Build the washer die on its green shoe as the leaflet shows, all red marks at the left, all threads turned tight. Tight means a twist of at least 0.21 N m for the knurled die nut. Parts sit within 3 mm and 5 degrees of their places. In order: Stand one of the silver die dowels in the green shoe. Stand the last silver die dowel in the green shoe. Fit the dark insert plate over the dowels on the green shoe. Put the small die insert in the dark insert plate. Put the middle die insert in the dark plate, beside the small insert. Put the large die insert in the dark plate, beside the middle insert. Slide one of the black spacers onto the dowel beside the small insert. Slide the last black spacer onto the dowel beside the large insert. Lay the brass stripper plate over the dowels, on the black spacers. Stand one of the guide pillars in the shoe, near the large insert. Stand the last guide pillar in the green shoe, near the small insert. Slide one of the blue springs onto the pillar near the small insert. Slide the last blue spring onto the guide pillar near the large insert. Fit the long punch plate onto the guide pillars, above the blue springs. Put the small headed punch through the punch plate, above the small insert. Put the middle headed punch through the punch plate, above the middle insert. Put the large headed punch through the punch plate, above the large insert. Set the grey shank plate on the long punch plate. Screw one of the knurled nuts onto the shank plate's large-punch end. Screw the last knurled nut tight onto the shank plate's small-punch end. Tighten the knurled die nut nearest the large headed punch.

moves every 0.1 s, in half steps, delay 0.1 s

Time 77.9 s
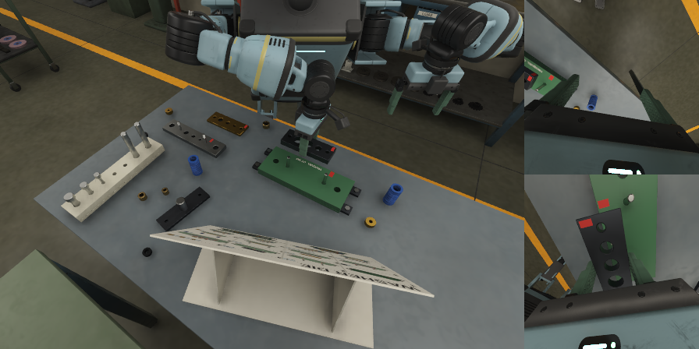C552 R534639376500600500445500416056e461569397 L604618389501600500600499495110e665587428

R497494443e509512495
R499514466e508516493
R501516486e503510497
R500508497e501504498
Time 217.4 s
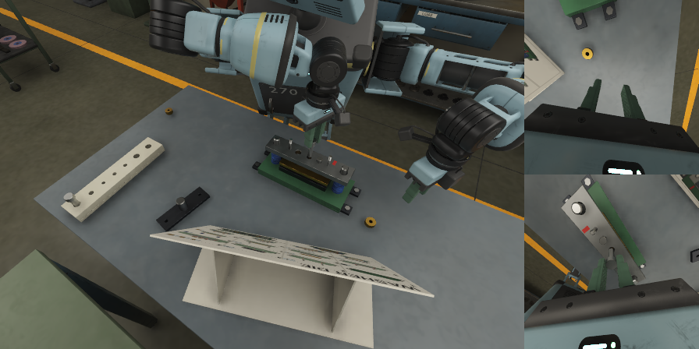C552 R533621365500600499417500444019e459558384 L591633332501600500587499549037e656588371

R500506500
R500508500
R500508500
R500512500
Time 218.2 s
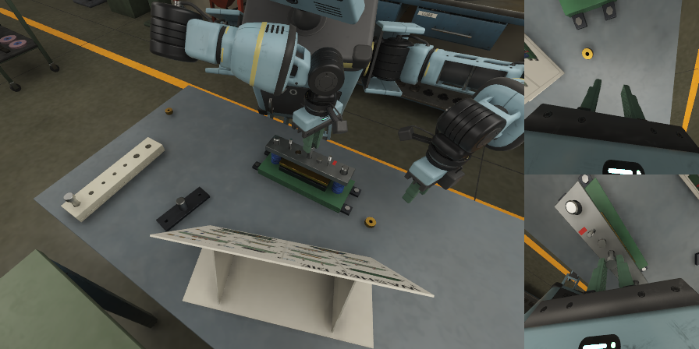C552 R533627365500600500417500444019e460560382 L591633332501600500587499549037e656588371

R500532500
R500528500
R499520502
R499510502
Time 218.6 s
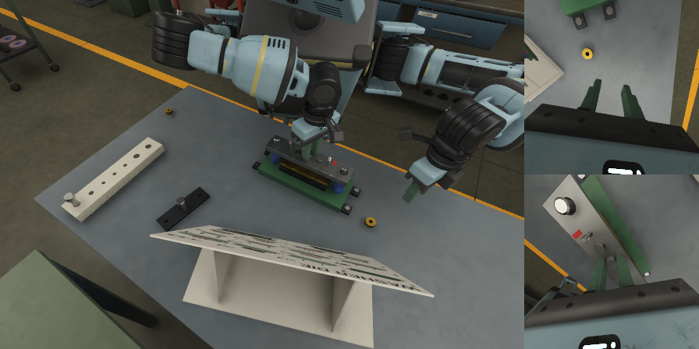C552 R533634365500600499417500444019e460563381 L591633332501600500587499549037e656588371

hold
hold
R500504500501500498510
R500504500501500498506
hold
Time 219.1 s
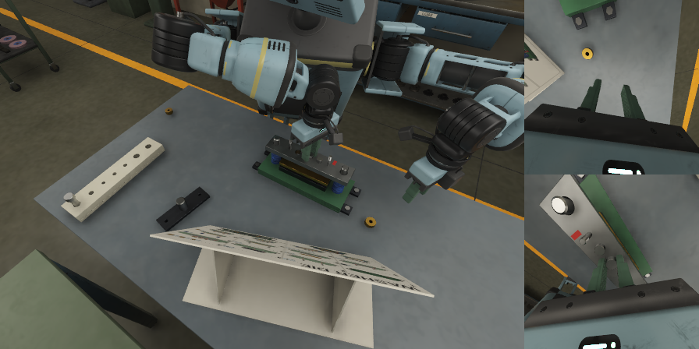C552 R533635365500600499417500444019e460564381 L591633332501600500587499549037e656588371

hold
hold
hold
hold
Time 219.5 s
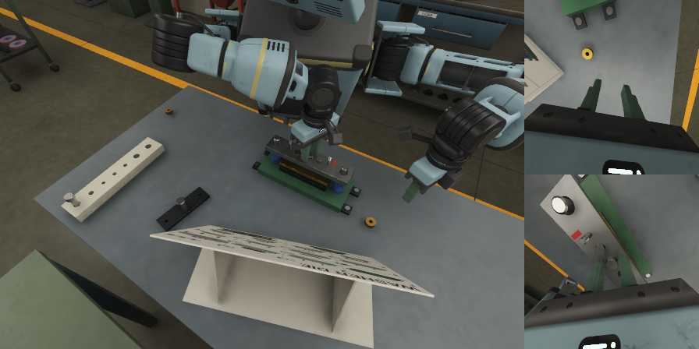C552 R533635365501600500417500444025e459564380 L591633332501600500587499549037e656588371

hold
R498500499
R498492499e502492504
R493472499e494482511
R483448499
R459444493
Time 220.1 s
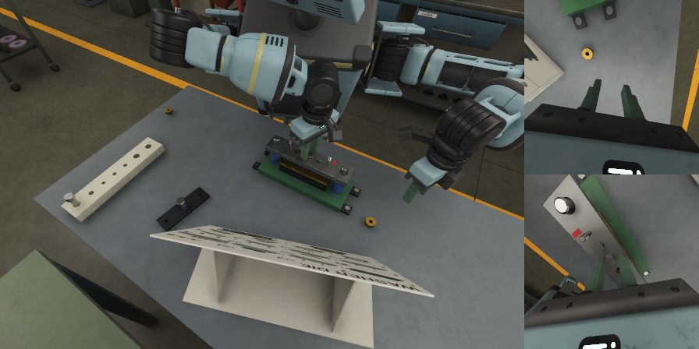C552 R532631365501600500417500444025e459562382 L592633332501600501587499549037e656588371

R428460488
R406480486
R399494485
R399504482e418512531
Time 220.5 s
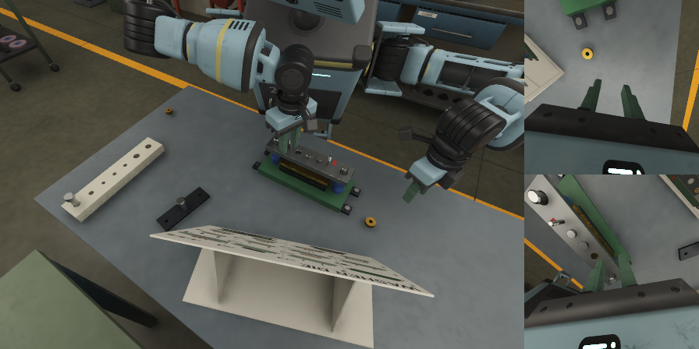C552 R515623363501600500417501444025e445560387 L591633332501600500587499549037e656588371

R399508482500498503500e421512537
R397508484e425516539
R397508484
R397508484500500500503
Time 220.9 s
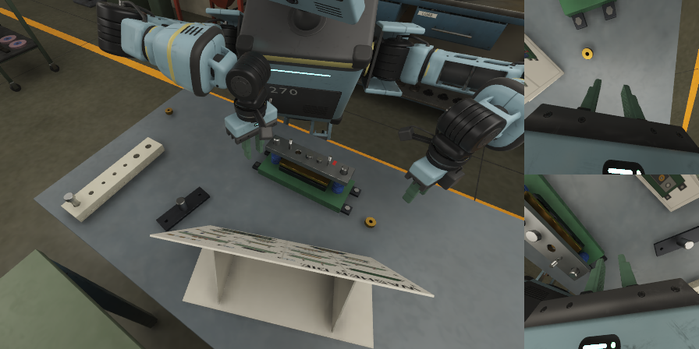C552 R492625359500600500418500443025e427563395 L592633332501600500587499549037e656588371

R399510485
R400510484
R399508482e451522545
R397508484500500500504e457516547
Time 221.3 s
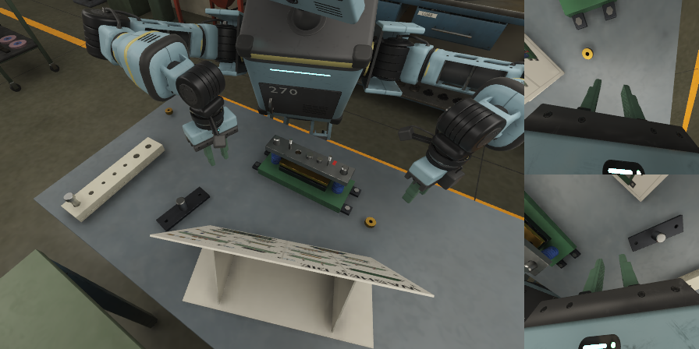C552 R470627356501600500418500443028e413570405 L591633332501600500587499549037e656588371

R397508484
R399508482
R400510484
R400508484500500503504
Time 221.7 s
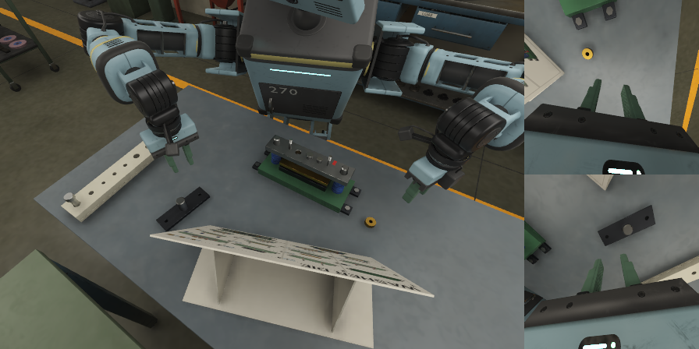C552 R447629353501600500418501443032e403574415 L591633332501600500587499549037e656588371

R399508485
R399508485e483512527
R399508482500498500500
R399508482499498502504
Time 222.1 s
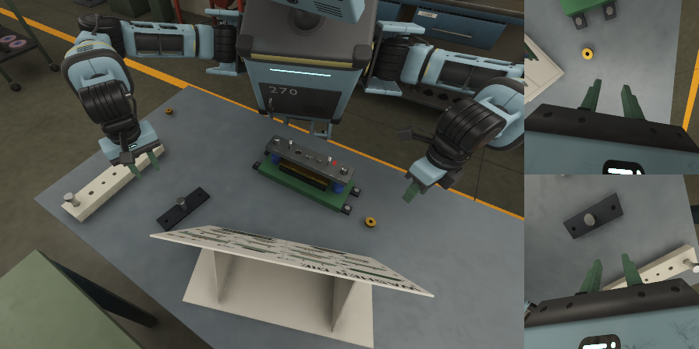C552 R427631351500600500418500443036e399579422 L591633332501600500587499549037e656588371

R400510484
R399508482
R397508484500500500500
R400510484e504504488
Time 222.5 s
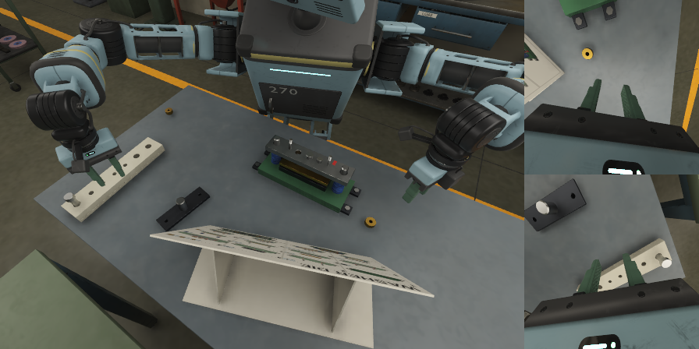C552 R402633347500600500418500442040e397582423 L591633332501600500587499549037e656588371

R399510482e509500479
R407508481
R416510486
R433512487
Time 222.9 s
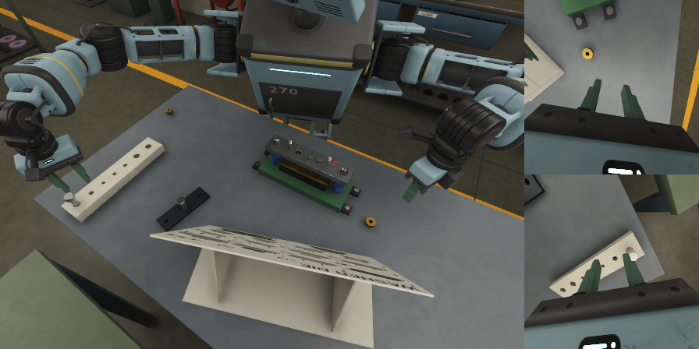C552 R380635344501600500418501442040e399583419 L591633332501600500587499549037e656588371

R452512489
R471512492
R488512496
R497508497
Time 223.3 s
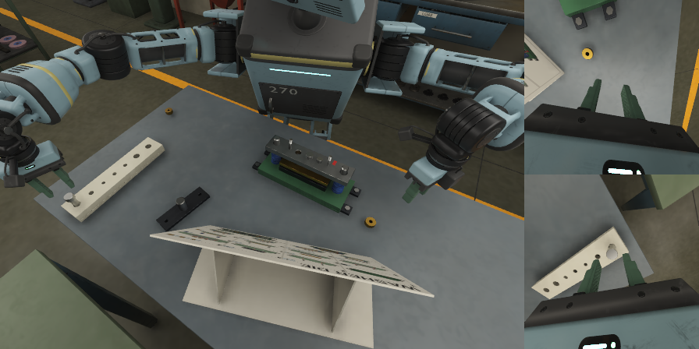C552 R370638343500600500418500442040e401586413 L591633332501600500587499549037e656588371

R500504500
hold
hold
R500510500
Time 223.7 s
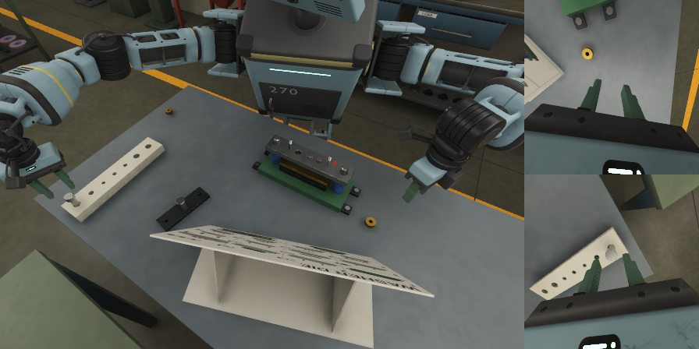C552 R370638343500600500418500442040e401586413 L591633332501600500587499549037e656588371

R500520500
R500528500
R503530500
R503528500
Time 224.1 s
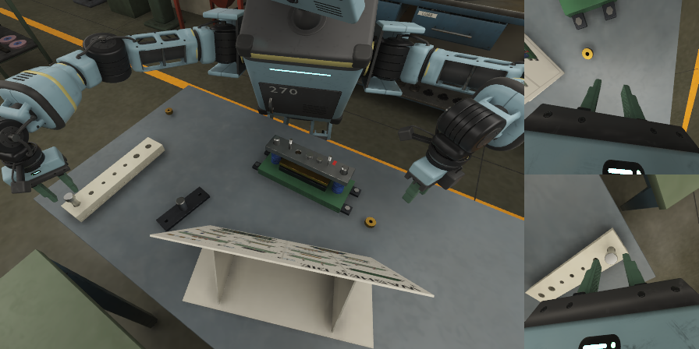C552 R370643343500600500418500442040e401588413 L591633332501600500587499549037e656588371

R500520500
R500512500
R500506500
hold
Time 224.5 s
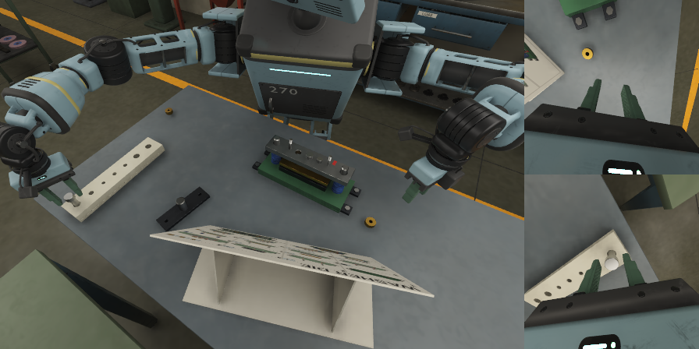C552 R371647343500600500418500442040e400590413 L591633332501600500587499549037e656588371

R500500500498500499460
hold
hold
hold
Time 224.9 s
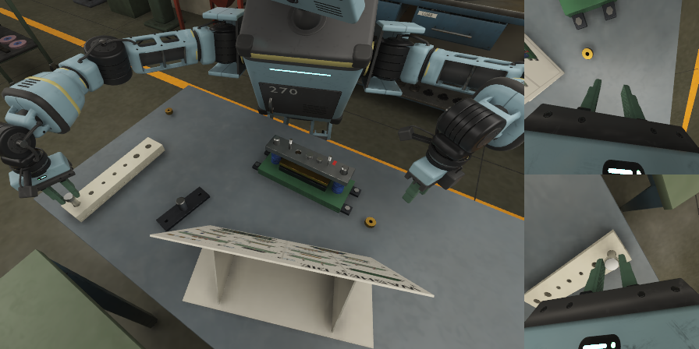C552 R371647343500600499418500442024e400590414 L591633332501600500587499549037e656588371

hold
R500494500
R500482500
R503460500
R511440499
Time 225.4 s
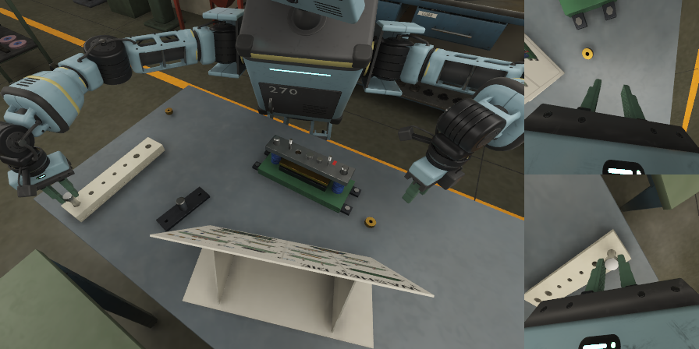C552 R370645343500600499418500442023e400589414 L591633332501600500587499549037e656588371

R538434495
R569440491
R590456491502500501500e501472511
R601472489e503478505
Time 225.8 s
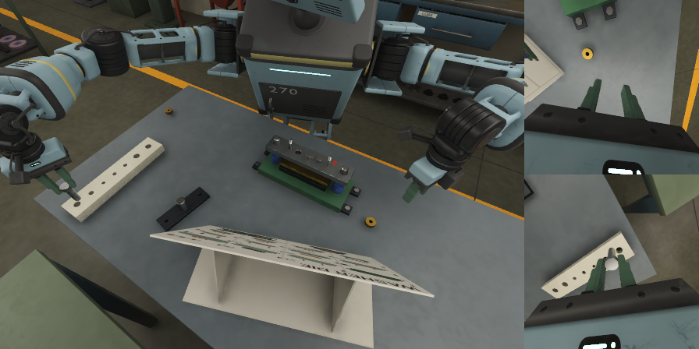C552 R379633342500600499418500442023e401584415 L591633332501600500587499549037e656588371

R604484489500500500500e506480499
R604490489
R607492489
R605492487
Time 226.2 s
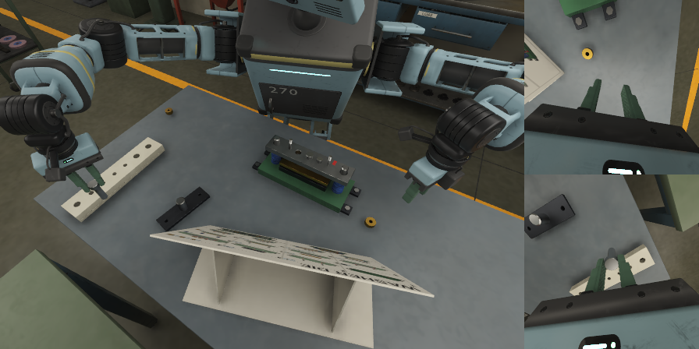C552 R401628339499600499418499442023e402579415 L591633332501600501587499549037e656588371

R604492492
R606492496
R604490499e524482473
R604490502e526480475
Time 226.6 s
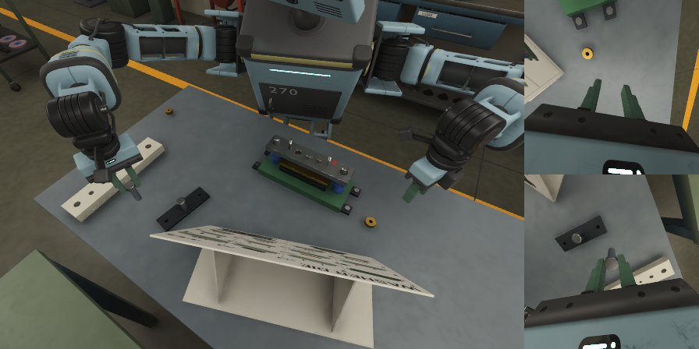C552 R425627336499600499418499442023e405577411 L591633332501600500587499549037e656588371

R605490507e527478476
R605492513
R605492520
R600490522
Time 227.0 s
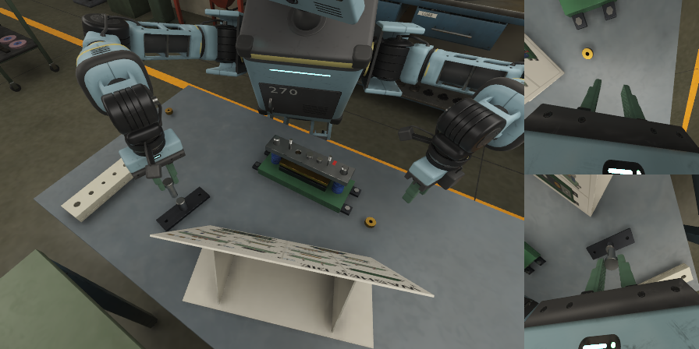C552 R445625337499600499418499442023e411572405 L591633332501600500587499549037e656588371

R599490526501502498500
R600492532e536476478
R596492537500500500500
R595492541
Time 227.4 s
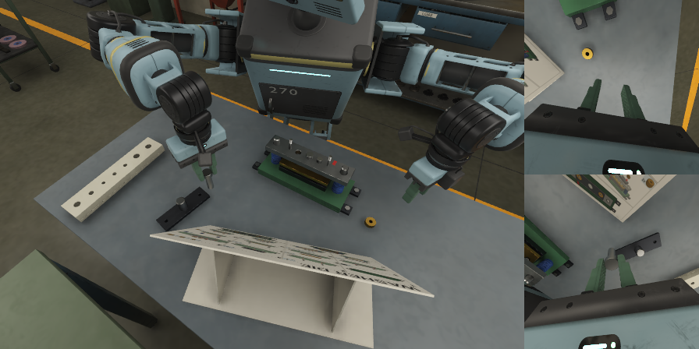C552 R471623343500600499418500443023e419568399 L591633332501600501587499549037e656588371

R594490546
R593490547
R592492549e548472482
R592492551
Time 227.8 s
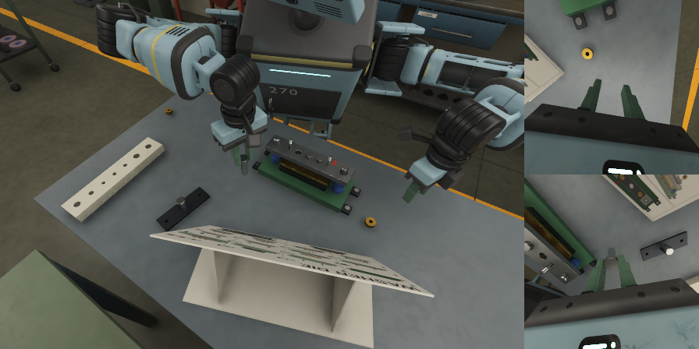C552 R492621352500600499418499443023e428563394 L591633332501600500587499549037e656588371

R591492550
R589492549
R580494544
R571498539
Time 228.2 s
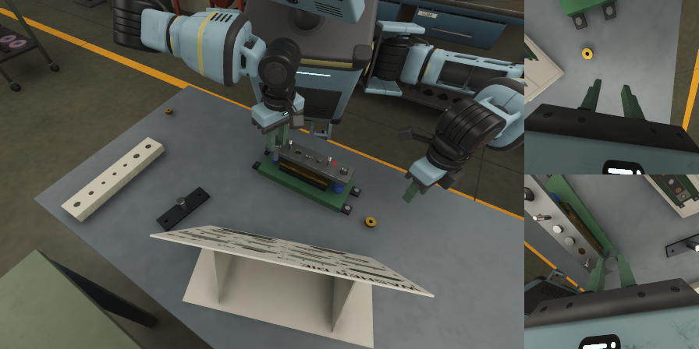C552 R512619363500600499418499443023e441558390 L591633332501600500587499549037e656588371

R556502530500502500500
R539504521e534488496
R520506511e517494498
R505508504e504500498
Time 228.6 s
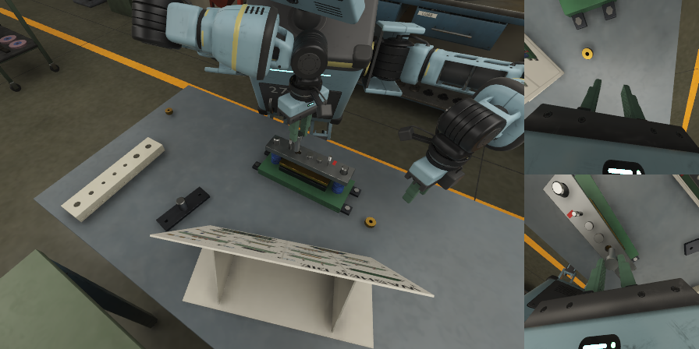C552 R525619369499600499417499444023e452555388 L592633332501600500587499549037e656588371

R500506500
hold
R500500500
hold
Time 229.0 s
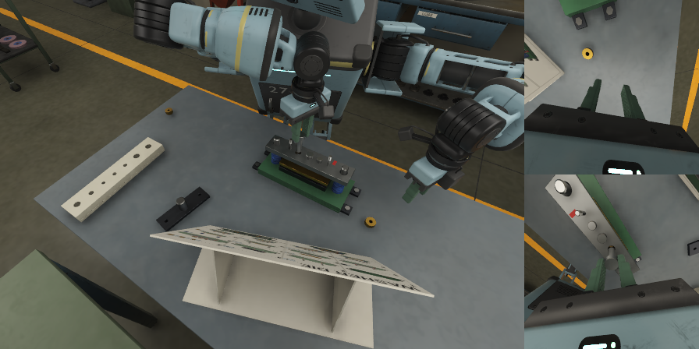C552 R526621370500600499417499444023e452555387 L591633332501600500587499549037e656588371

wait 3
R500504500
R500506497501500498500
R500506497
R500506500
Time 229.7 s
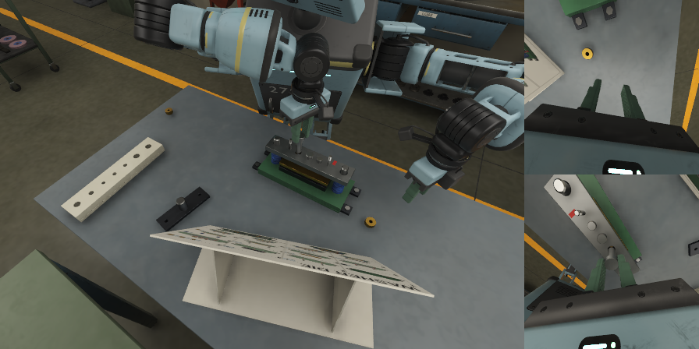C552 R526621370500600500417500444023e452556387 L591633332501600500587499549037e656588371

R500508500
R500510500
R500514500
R500520500
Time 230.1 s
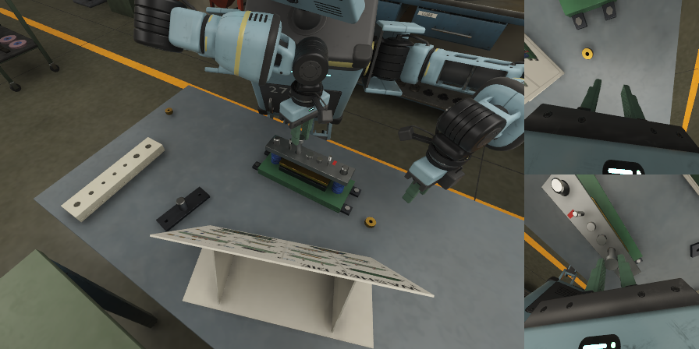C552 R526623370500600500417500444023e452556386 L592633332501600500587499549037e656588371

R500526500
R500530500
R500532500
R500532500
